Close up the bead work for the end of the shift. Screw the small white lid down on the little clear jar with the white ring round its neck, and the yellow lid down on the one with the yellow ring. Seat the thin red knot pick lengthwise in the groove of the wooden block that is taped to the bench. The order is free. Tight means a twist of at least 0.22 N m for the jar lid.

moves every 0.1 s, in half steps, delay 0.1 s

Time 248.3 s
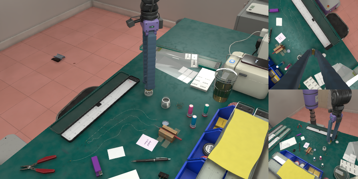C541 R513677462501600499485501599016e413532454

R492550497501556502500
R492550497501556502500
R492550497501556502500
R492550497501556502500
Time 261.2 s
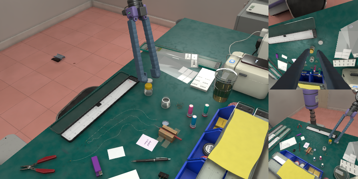C541 R515673469520587455576515563046e406526485

R500498509465428524500
R500498509465430524500
R500498509466432526500
R502500508464432527500
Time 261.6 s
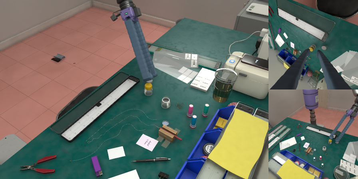C541 R515674471532579448528545585046e402524493

R502500508465432528500
R501498511465430528500
R503496510466430530500
R500500509466432530500
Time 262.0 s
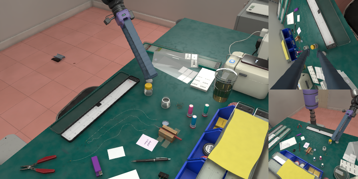C541 R516674473543573447480565573046e400521497

R500502509466434530500
R501500511466432530500
R501498511466430530500
R500500509468432529500
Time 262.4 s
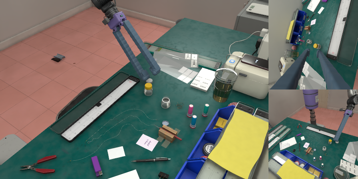C541 R516675476554570454431568524046e398516498

R501502511468432529500
R502502513468430529500
R501502511468428529500
R502502508469428527500
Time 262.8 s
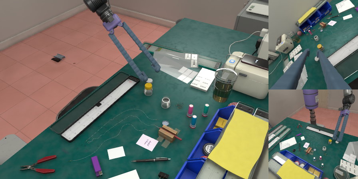C541 R517676479560572465420550467046e398510493

R501502511470428526500
R500504509469428524500
R501504511470426521500
R498506510471426519500
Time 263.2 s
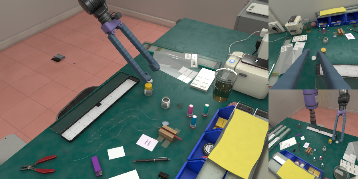C541 R517677481561576478440526424046e400504485

R499506507475434517500
R501506506478442513500
R501512506488464508500
R502518504497488504500
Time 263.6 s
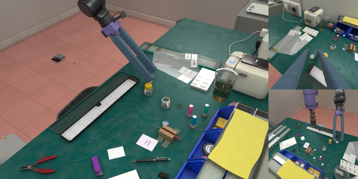C541 R517679483559581492487500401046e401501477

R503514501500498500500
R501506502
hold
hold
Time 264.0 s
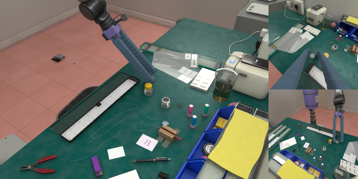C541 R517683484558581493490499401046e402504476

hold
R498504501
R496514500
R498520501501500502500
R500516500
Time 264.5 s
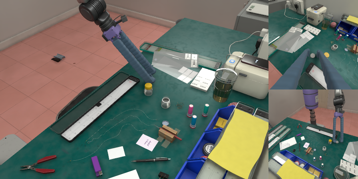C541 R517685484558581493490499401046e403505476

R497512499502502499500
R497508499502502499500
hold
R501498497500500500490
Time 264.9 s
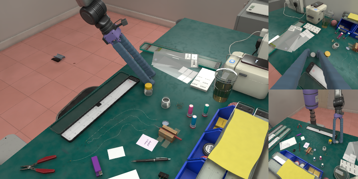C541 R517688484558581494489500401046e404508476

R499498498500500500482
hold
hold
hold
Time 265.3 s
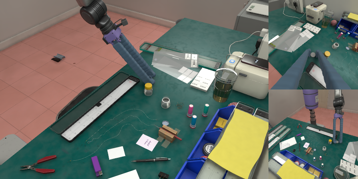C541 R517688484558582493488500401032e404508476

R500498500500500500495
hold
hold
R500478500
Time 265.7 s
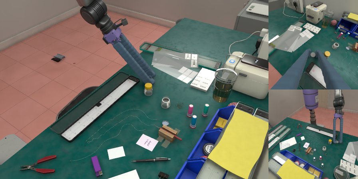C541 R517688484557582493488500401031e404508476

R501454497
R502428481497502499500
R506414462494508496500
R508432431492516497500
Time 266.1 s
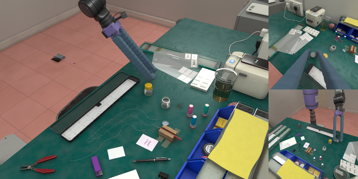C541 R518677482559581492488499401031e401501476

R512458407491522495500
R519480395495526498500
R518492393498526501500
R514498402504524503500
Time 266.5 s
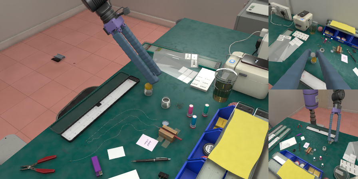C541 R521669462557580480472496404031e400496470

R512504411507520501500
R509508442507512501500
R505514471
R503510487500504500500
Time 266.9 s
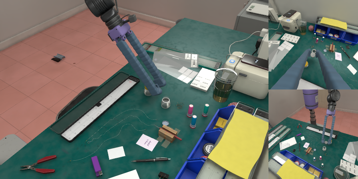C541 R524671446553582478461500408031e403498460

R501504497499502498500
R499498498
hold
hold
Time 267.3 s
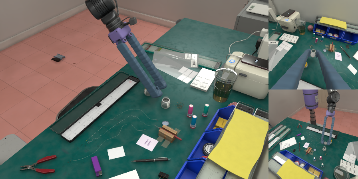C541 R524673445554581477460500408031e404500460

hold
R509496496
R522496489
R530498483
